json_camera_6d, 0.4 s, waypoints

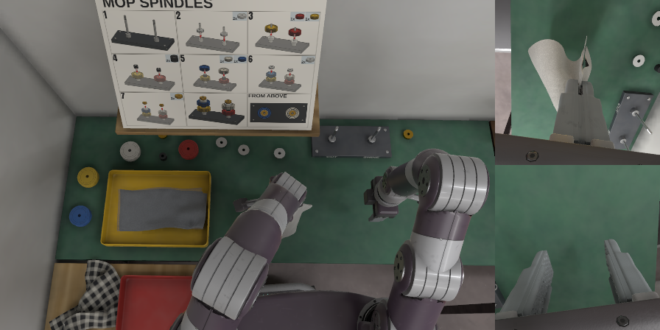R 336 111 1192, 1 33 94, -1 94 -33, 55. L 72 90 1067, 0 16 99, 1 -99 16, 2. Base. Camera 1287, -1 -32 -95
{"right": {"position": [0.336, 0.111, 1.192], "rotation": [1.000, 0.011, -0.010, -0.014, 0.944, -0.331], "gripper": 0.055}, "left": {"position": [0.072, 0.090, 1.067], "rotation": [-1.000, -0.012, 0.003, 0.013, -0.987, 0.163], "gripper": 0.002}, "base": [0.000, 0.000, 0.000]}

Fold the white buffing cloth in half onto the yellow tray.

{"right": {"position": [0.337, 0.111, 1.192], "rotation": [1.000, 0.010, -0.011, -0.013, 0.944, -0.330], "gripper": 0.055}, "left": {"position": [0.083, 0.090, 1.068], "rotation": [-1.000, -0.013, 0.001, 0.013, -0.986, 0.164], "gripper": 0.004}, "base": [0.000, 0.000, 0.000]}
